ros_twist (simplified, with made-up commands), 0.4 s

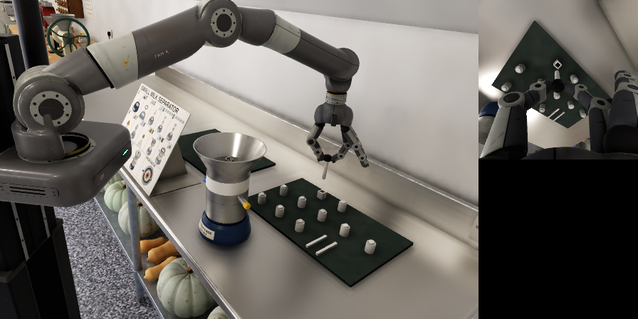R 706 380 171, 5 0 -100, 99 -14 5, 18, tips 0 -22 175, 30 109 170, 0 19 177, -30 109 169. Base. Camera 489 -637 620, -6 90 -44, 99 9 6

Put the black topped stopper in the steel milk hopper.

twist: {linear: {x: -0.128, y: -0.093, z: 0.172}, angular: {x: 0.00, y: 0.00, z: 0.00}}
gripper: {position: 0.003}
thumb: {thumb_x: 0.000, thumb_y: 0.000, thumb_z: 0.000}
index: {index_x: 0.000, index_y: -0.010, index_z: 0.008}
middle: {middle_x: 0.000, middle_y: 0.000, middle_z: 0.000}
ring: {ring_x: 0.000, ring_y: -0.018, ring_z: 0.010}
cmd_vel: {linear: {x: 0.000, y: 0.000}, angular: {z: 0.000}}
